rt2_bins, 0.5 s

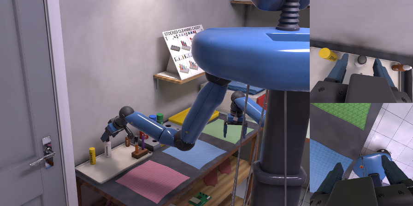R 527 69 92, 0 0 -100, 0 -100 0, 94. L 359 744 129, 36 53 -77, 83 -56 0, 62. Base. Camera -1204 334 938, 93 10 -36, 11 -99 0

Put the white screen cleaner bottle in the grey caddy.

0 128 128 128 128 128 128 0 134 136 85 128 128 130 102 128 128 128
